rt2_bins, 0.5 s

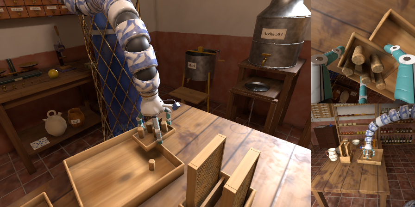R 718 282 118, -4 12 -99, 59 -80 -11, 106, tips 0 -57 147, 55 32 147, -54 32 147. Camera 1280 286 539, -88 -1 -48, 2 100 -5

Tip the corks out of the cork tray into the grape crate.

0 163 87 122 135 135 59 92 128 128 128 128 128 128 128 128 128
